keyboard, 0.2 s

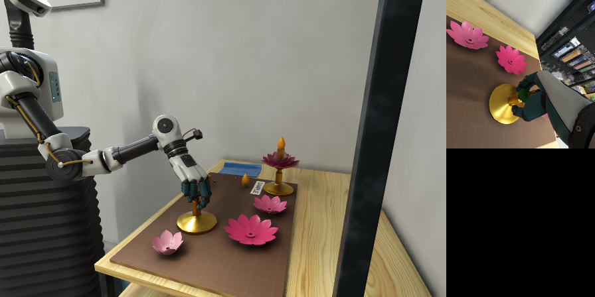R -73 327 640, 0 100 0, 73 0 -68, 33, tips 15 23 124, 24 71 125, 6 71 125, -10 41 64, -22 39 57. Base. Camera 407, 0 26 97, 100 -1 0

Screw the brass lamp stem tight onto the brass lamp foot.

> a1 q22 ring 0 0 1 little 1 0 2
